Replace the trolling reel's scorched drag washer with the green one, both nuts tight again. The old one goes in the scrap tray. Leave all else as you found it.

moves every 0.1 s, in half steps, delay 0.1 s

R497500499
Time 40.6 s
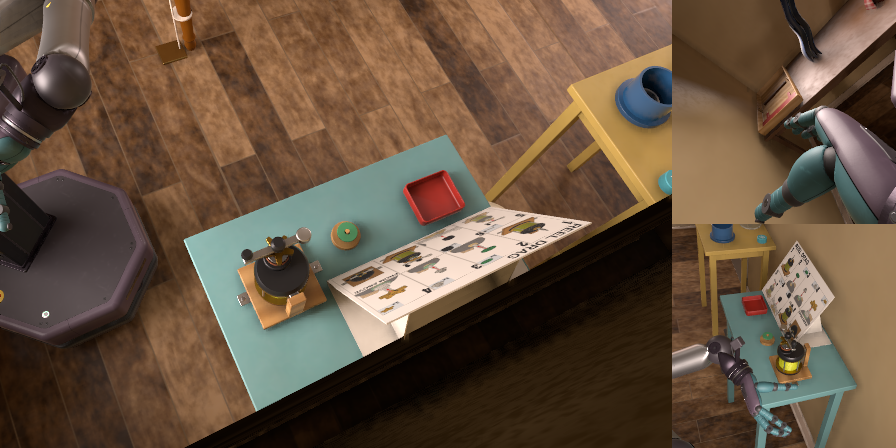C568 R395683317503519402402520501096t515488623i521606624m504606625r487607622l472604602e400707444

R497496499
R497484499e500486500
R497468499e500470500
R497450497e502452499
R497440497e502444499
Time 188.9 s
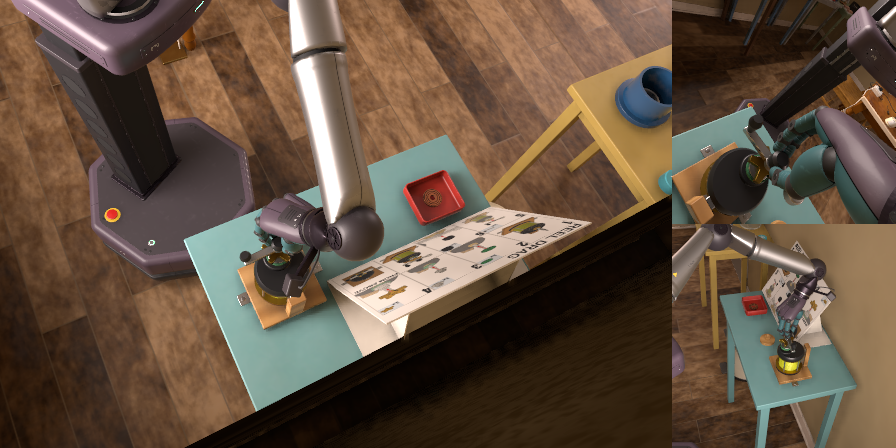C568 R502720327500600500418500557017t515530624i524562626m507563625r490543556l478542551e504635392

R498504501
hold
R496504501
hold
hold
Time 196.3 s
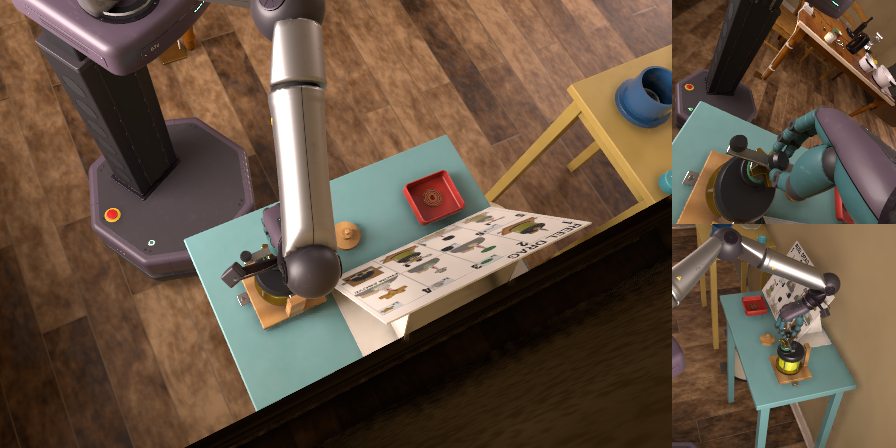C568 R502722327500600500474500596022t514527624i524564625m506565626r490543556l478542551e501641383

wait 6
R496500501
hold
hold
hold
R498498501500456500500e514512520
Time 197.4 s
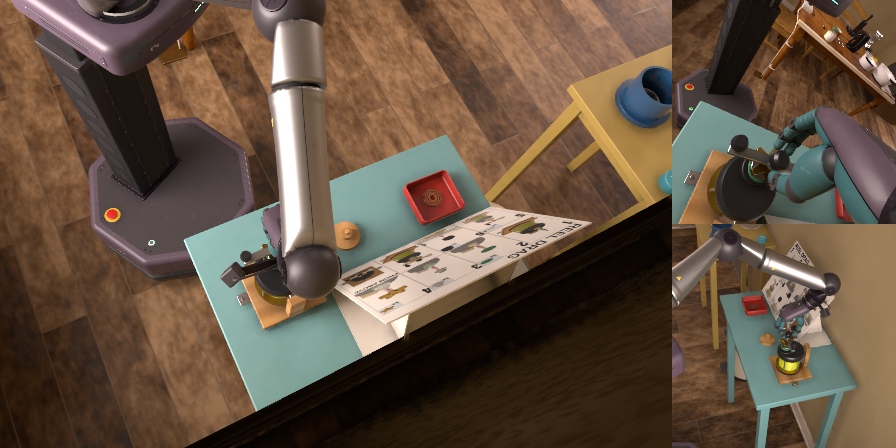C568 R501722327500600500474500596027t515525624i524566626m506567625r490543556l478542551e501642383

R500496500500410500500
R500496500500374500500
R503494501500358500500
R501494502498354501500e544488616
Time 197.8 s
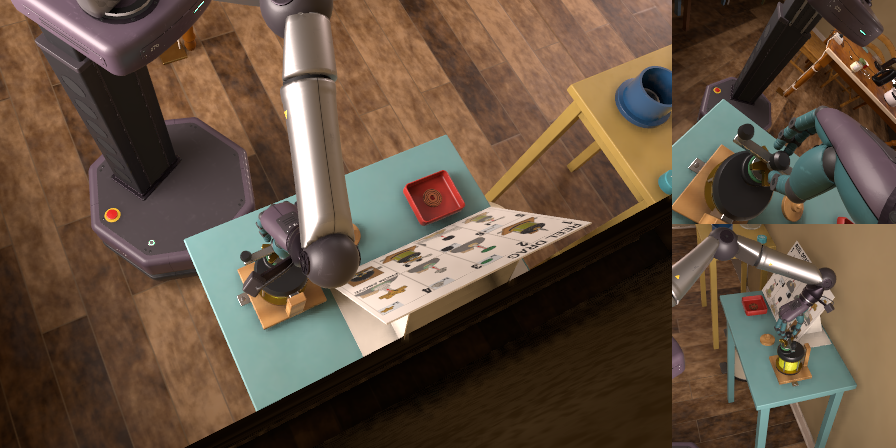C568 R502722327501600500434501575027t515525624i524566626m506567625r490543556l478542551e506642392

R501494502499350503500
R501496502499350503500
R499496503499350503500i500502500m500501500r500499504l500499503
R499496503499350503500
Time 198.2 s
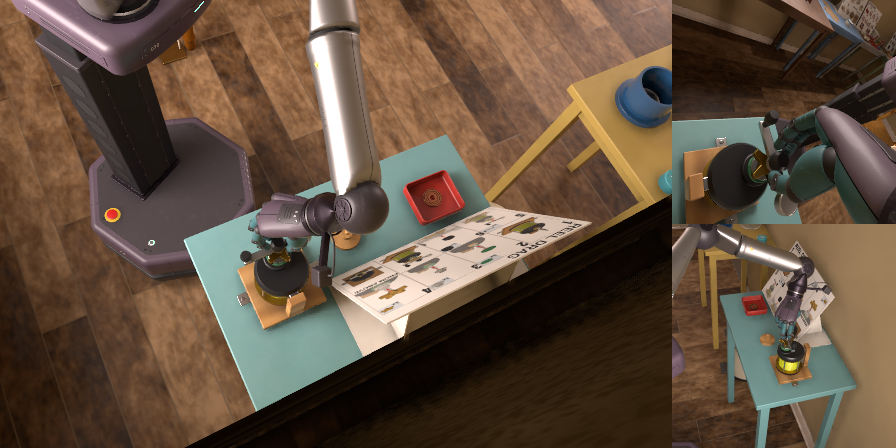C568 R502721327501600500400501504027t515525624i524566626m506567625r490543556l478542551e511637412

R498496505499350503500r500499503
R498498505496350501500r500497504l501498503
R497498503496350501500m501500500r500498504l501498503
R495500504498350501500l500499502
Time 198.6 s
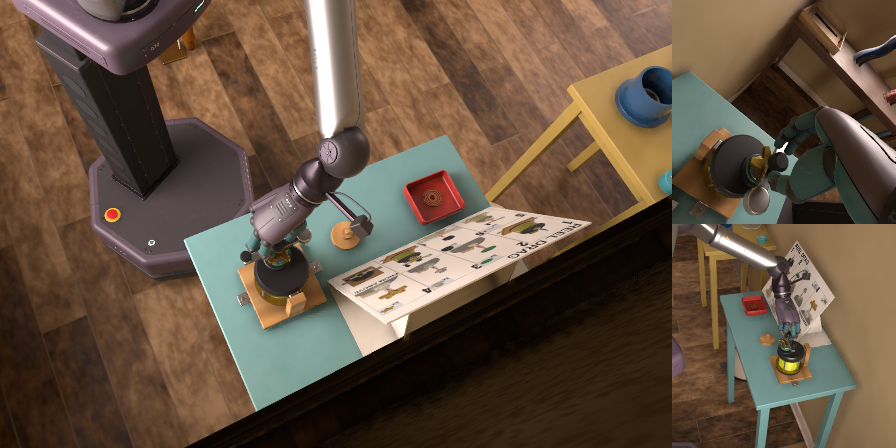C568 R502721327501600501429502430028t515525624i524568626m506568625r490540561l478540555e506623425

R495500504498354501500r500500502l500500502
R495498504497368499500r500500502
R497496503495382498500r500500502l501500502
R499492503497394497500
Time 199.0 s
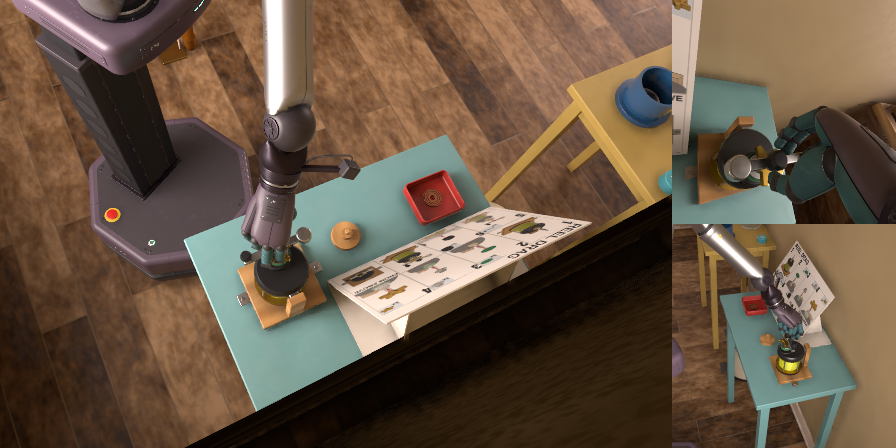C568 R501722328499600502497502400028t515525624i524568626m507568625r490540564l478539557e489602410

R501492502497404497500r500501501l500500502e347434365
R502490499499410496500e349456373
R502490499499414496500l500500501e350474381
R500492500500420496500e353488388
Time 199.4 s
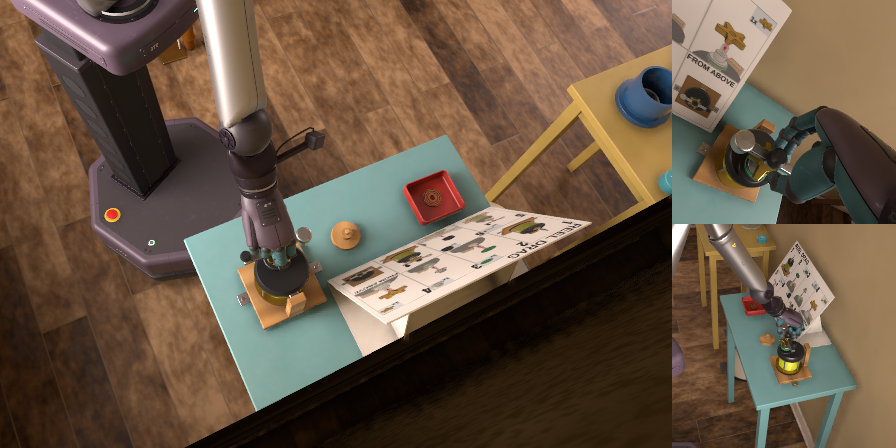C568 R501722328498600501548502412028t515525624i524568626m507568625r490540566l478539559e467594390

R498492501500434496500e364500406
R496494501500446496500e375510418
R496496501500454496500e375520423
R499494496499460496500e409520444
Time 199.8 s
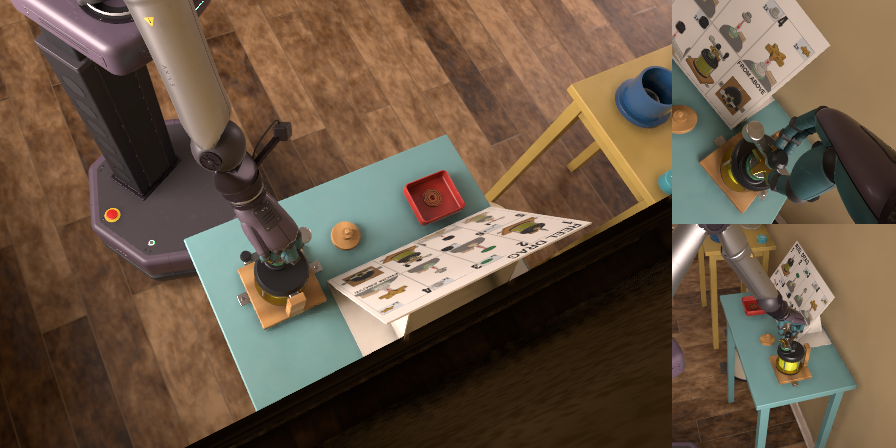C568 R502721328499600501576501436028t515525624i524568626m507568625r490541566l479539560e447594377

R499494496499460496500e464512473
R499496498499460498500
R497500503500456500500e538502509
R497500503501430502500
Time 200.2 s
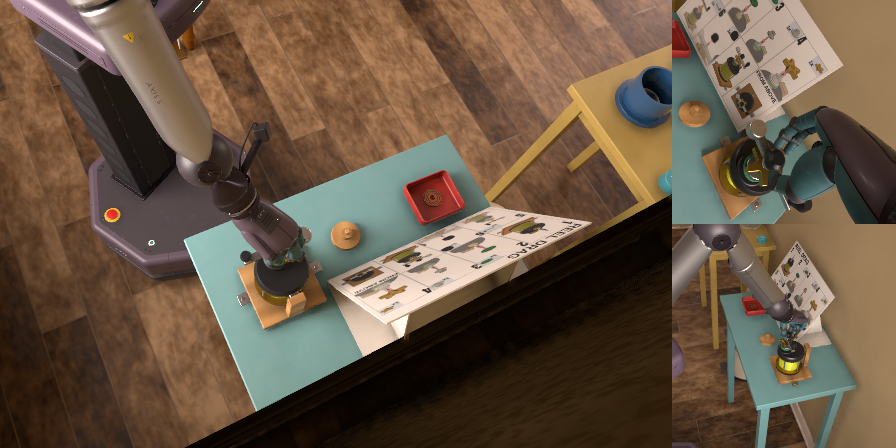C568 R502721327500600499589499454028t515525624i524568626m507568625r490541566l479539560e444596374

R497498503501398502500
R494500502501372502500
R490502502501358504500
R489502500501354504500
